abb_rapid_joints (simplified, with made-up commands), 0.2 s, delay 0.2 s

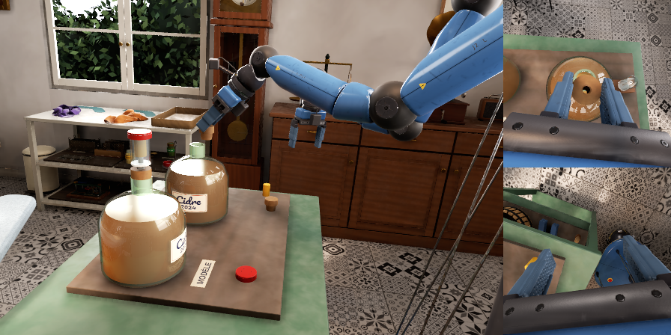R joints 31 13 103 1 -111 -149, 453 -438 162, 7 -2 -100, -88 -48 -5, 94. L joints -30 42 66 -14 -69 -160, 731 -100 279, 66 -12 -75, -18 -98 0, 38. Torso joints 785. Base. Camera 517 861 483, 9 -95 -31, -99 -11 5
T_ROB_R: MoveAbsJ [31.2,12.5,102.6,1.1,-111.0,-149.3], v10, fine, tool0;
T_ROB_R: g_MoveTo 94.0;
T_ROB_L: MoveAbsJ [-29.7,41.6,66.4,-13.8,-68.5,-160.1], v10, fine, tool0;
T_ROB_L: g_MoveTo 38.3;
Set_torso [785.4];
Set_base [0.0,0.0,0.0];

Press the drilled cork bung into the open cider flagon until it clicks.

T_ROB_R: MoveAbsJ [31.3,12.5,102.7,1.1,-111.0,-149.3], v10, fine, tool0;
T_ROB_L: MoveAbsJ [-29.1,45.7,56.3,-14.5,-62.1,-158.6], v300, fine, tool0;
T_ROB_L: g_MoveTo 28.6;
Set_base [0.1,-0.1,0.0];
